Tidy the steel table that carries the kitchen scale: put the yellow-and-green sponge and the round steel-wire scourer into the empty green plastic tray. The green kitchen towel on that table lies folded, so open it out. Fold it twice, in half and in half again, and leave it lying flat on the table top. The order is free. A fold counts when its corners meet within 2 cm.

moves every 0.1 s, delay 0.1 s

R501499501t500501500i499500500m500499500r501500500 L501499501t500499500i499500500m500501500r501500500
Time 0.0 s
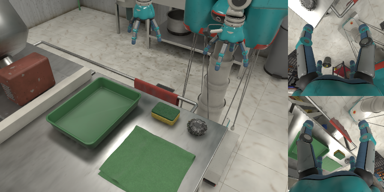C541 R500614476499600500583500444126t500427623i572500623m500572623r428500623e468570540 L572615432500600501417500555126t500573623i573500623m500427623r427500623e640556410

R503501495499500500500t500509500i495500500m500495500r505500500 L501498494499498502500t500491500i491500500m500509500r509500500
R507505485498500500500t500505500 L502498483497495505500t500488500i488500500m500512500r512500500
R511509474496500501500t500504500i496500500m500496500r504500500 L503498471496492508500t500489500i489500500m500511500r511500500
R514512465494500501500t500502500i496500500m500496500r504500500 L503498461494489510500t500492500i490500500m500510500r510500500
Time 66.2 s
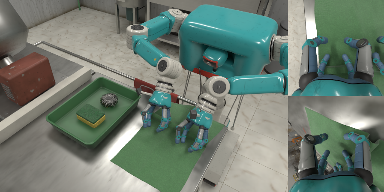C541 R508662395474576440586546521055t500466623i534500623m500534623r466500623e492626493 L536664375457576451412454506055t500535623i535500624m500466623r466500623e631617405

Lm500495502
Lr493500502
hold
hold
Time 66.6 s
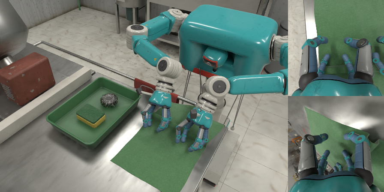C541 R508662395474576440586546521055t500466623i534500623m500534623r466500623e492626493 L536663375457576451411454506055t500535623i535500624m500466623r466500623e631617405

hold
Lm500494501
R500502501i508500500 L500502500
R500493501m500506501 L500493500r493500501
R501482502 L501482502m500494500
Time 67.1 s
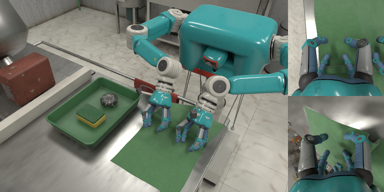C541 R509662395474576440586546521055t500466623i534500623m500534623r466500623e492626493 L536663375457576451411454506056t500535623i535500624m500466624r465500623e631617405

R506472507i502500500m500502500 L506472508m500498500r497500500
R513470515501500500500i496500500m500497499 L513470517500500500500m500503499r504500499
R519479523i494500500m500496499 L519479524501500499500m500504499r505500499
R523491527502500499500 L522491529502500498500m500504499r505500499
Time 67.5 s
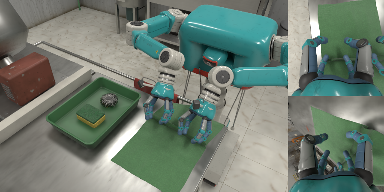C541 R511653398475577441587545522059t500466623i540500623m500538624r466500623e492621494 L538654379457576452411454506060t500535623i535500624m500461624r460500624e634611406

R521504525 L521504528
R518514520502500499500m500499500 L517514522501500499500
R510520512m500499500 L509521511
R503520504 L502521503
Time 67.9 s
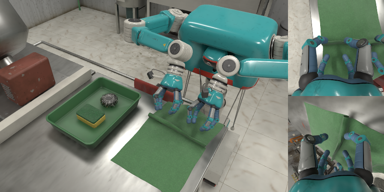C541 R520654408475578443587544523057t500466623i535500623m500536623r466500623e490620496 L547655390459578453410456505056t500535623i535500624m500465623r465500623e641609405

R500512500 L500512501
hold
L500498501
R500499501
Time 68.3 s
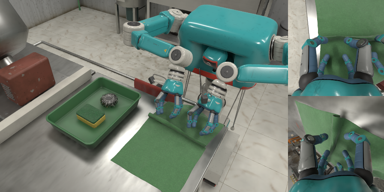C541 R520659409475579444587543523056t500466623i535500623m500535623r466500623e489623496 L547661390459578453410456505056t500535623i535500624m500465623r465500623e641612404

hold
L501499501
L501499501
R501498501
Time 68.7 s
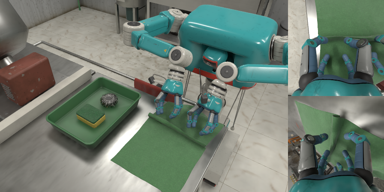C541 R520660409476579444587543523056t500466623i535500623m500535623r466500623e489623496 L547661390459578453410456505056t500535623i535500624m500465623r465500623e640612404

hold
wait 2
R500503501 L500502501
R500506501 L500506501
R500508501 L500508501
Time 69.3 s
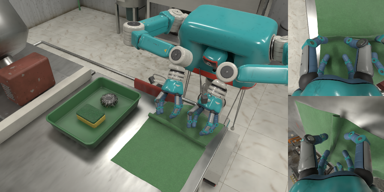C541 R521660409475579444587543523056t500466623i535500623m500535623r466500623e489623496 L547662390459578453410456505056t500535623i535500624m500465623r465500623e640612404

R501507501 L501507500
L501505501
L501504500
R500503500 Lm500498501
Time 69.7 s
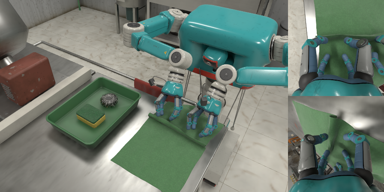C541 R521662409475578443587544523054t500466623i533500623m500533623r466500623e489625496 L547664391459578453410456505054t500535623i535500624m500467622r467500622e640614404

Ri503500500m500502500 Lm500497502r497500502
Rm500503500 Lm500496502r496500502
Ri504500501m500503501
Rm500504501 Lm500495501r495500502
R501503502i505500501 L502503501m500494501e500497501
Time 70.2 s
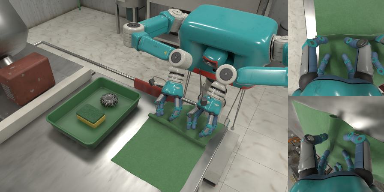C541 R521662409475579443587544523054t500466623i533500622m500533622r466500623e489625496 L547664391459578453410456505053t500535623i535500624m500468623r468500623e640614404

R505503509e498497502 L506504508r494500502
R510502517i506500501m500505501 L511504515m500493501r493500501
R513502521i507500502 L515503520
R514502521m500505501 L515503520r492500501
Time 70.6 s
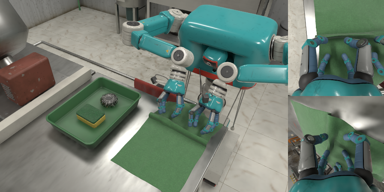C541 R523662414475578443587544522054t500466623i533500622m500533623r466500623e488623497 L550664395459578453411456505054t500535623i535500624m500467623r468500623e642612404

R513502520i506500502m500505502 L514504519m500493501r492500501
R511502517i507500502 L512504517m500492501r492500501
R506502511m500505501 L508504511r491500501
R502503504
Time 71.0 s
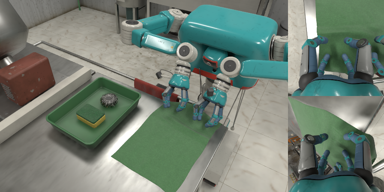C541 R528662421475578443587544522055t500466623i534500623m500534623r466500623e487623498 L555664402458578453411456506055t500535623i535500624m500466623r467500623e645611404

Rm500505501
Rm500505501 Lr491500501
Ri507500501 Lm500492501
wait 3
R499490499501501499500i501500500m500501500r501500500 L500493499t500499500i498500500m500498501r497500501
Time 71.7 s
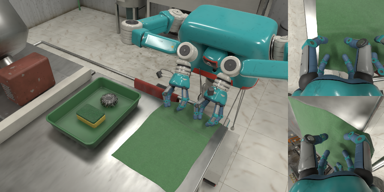C541 R528662421475578443587544522055t500466623i534500623m500535623r466500623e486623498 L555664403459578453410456505056t500535623i535500624m500465623r466500623e645610404

R498479497501503498500t500506499i491500498m500491498r509500498 L499482497502500499500t500493498i490500497m500508498r508500498
R496476495501507495500t500513496i479500493m500479493r519500494 L496476491507501500500t500486496i480500494m500521494r521500494
R496483496502512491500t500520493i470500488m500470488r528500489 L494479488513501499500t500499500i499500500m500503500r503500500
R496490496503514489500t500497502i504500502m500504502r495500502 L493488486516501499500m500497502r497500502
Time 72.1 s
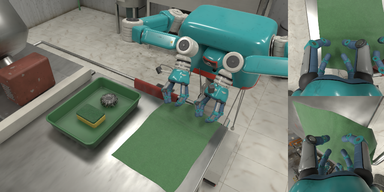C541 R527655420476581447591538517036t500474621i523500620m500523620r477500620e487620498 L554657400459582459410457503037t500526621i523500620m500475621r475500620e646608404

R495495496503515488500t500491504m500513505 L492495486517502499500t500506502m500492503r492500503
R495496496503515488500t500488504 L493498486517502499500
R495498496503515489500i509500502 L493499487518502499500
R495498496503514489500 L493499487518501499500
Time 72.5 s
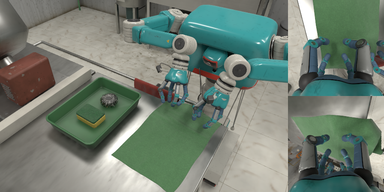C541 R525653418480587455598521497047t500469623i529500623m500529623r470500623e489620496 L551655394460590483409459494049t500531623i531500623m500469623r469500623e645611404

R495499497503514489500r499500500 L493499486517501499500
R496498497503515489500m500501500 L493500487517502499500
R496498496503515488500 L493501487517502499500
R495499496503515488500 L493503486517501499500
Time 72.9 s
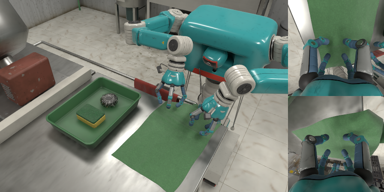C541 R523653416486592463597505476050t500468623i532500623m500531623r468500623e491621495 L547656389462592508408463486049t500531623i531500623m500469623r469500623e638616403

R494499497503515489500 L493506487515501499500
R495499497503514489500 L496513492510501500500
R496499497503514488500 L499516496505500500500
R495499497503515488500 L500511499
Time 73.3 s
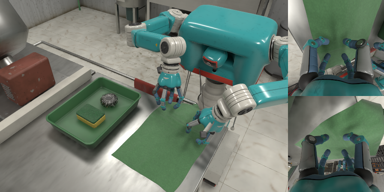C541 R521654415496595470589490456050t500468623i532500623m500532623r468500623e492623493 L545660385463589526408467481049t500531623i531500623m500469623r469500623e628622405

R495499496503515489500
R495499496503515489500
R496499497503515489500
R495499497503514489500 L501499500
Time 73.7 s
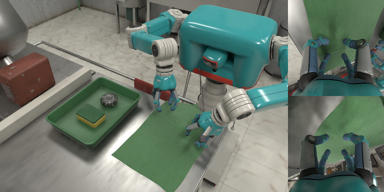C541 R519654413506596474574478436050t500468623i532500623m500532623r468500623e493624492 L545662385463589527408468480049t500531623i531500623m500469623r469500623e628624405

R495499497503514489500
R495499497503515488500
R495499497503515488500e499501501
R495499497503514489500
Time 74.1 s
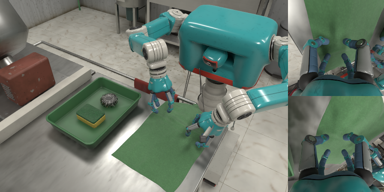C541 R517654412517596476554471421050t500468623i532500623m500532623r468500623e494626492 L545662385463589526408468480049t500531623i531500623m500469623r469500623e628624405

R495499497503515489500
R495501497503515488500
R495501497503515488500
R495502497503514489500
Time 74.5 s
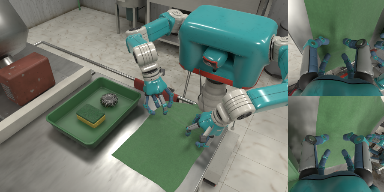C541 R515655410529593476530467410050t500468623i532500623m500532623r468500623e493627492 L545662385463589526408468480049t500531623i531500623m500469623r469500623e628624405

R496505498502513490500
R497511499501510493500
R498515500501505496500
R500510500501502498500
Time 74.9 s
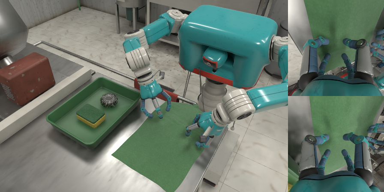C541 R513658409536589473510468406050t500468623i532500623m500532623r468500623e492631493 L545662385463589526408468480049t500531623i531500623m500469623r469500623e628624405

hold
R501499501
R500499501
hold
R501501502 L502501504
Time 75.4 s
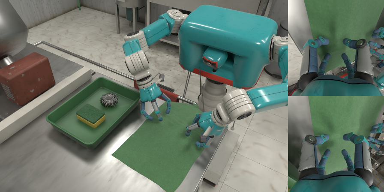C541 R513660409537589473509468406050t500468623i532500623m500532623r468500623e491633493 L545662385463589526408468480049t500531623i531500623m500469623r469500623e628624405

R502504503 L503504506
R502507503 L502507504
R501508501 L501508502
R500505501 L501506501
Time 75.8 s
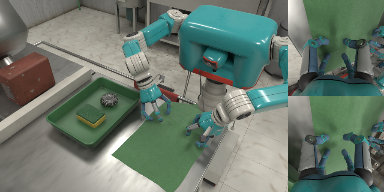C541 R514663409537589473509468406050t500468623i532500623m500532623r468500623e491634493 L545664386463589526408468480049t500531623i531500623m500469623r469500623e630625404

hold
R500503500 L500504500i502500501m500496501
Rt500498501
Rt500502501i495500500m500496500r503500501 Lt500496500i498500501m500501501r504500500
R499502500t500503501i494500500m500495500r504500500 L500503500i497500501m500503501r505500500
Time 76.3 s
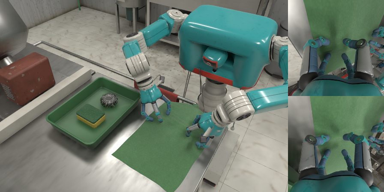C541 R514663410536589473509468406048t500470622i532500623m500532623r469500623e490635494 L546665386463589526408467480046t500531623i530500622m500471622r469500623e630625404

Rt500504501m500495500r504500500 L501502499t500495500i497500501r505500500
R499502501t500504501i494500500m500495500r505500500 L502502499t500496500i497500501m500503501r505500500
R499501501t500504500i494500500m500495500 L502502500t500496500i497500501m500503501r505500500
R498501501t500504500i494500500m500495500r504500500 L502502500t500496500i496500501m500503501r505500500
